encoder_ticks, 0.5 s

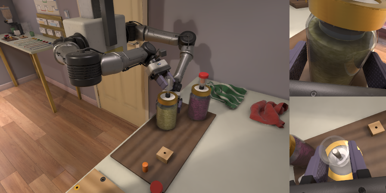R joints 97 27 -98 123 -139 100 106, 523 -83 236, 80 -18 -58, -22 -98 1, 35. L joints 85 25 -122 102 -76 -30 -22, 517 -58 94, 35 -93 -9, -94 -35 0, 94. Torso joints 419. Base. Camera 856 -674 595, -52 67 -53, 80 60 -2
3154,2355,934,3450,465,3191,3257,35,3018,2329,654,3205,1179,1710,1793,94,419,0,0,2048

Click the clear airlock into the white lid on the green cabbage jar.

3131,2353,917,3449,436,3187,3269,25,3018,2328,654,3205,1180,1710,1793,94,419,0,0,2048
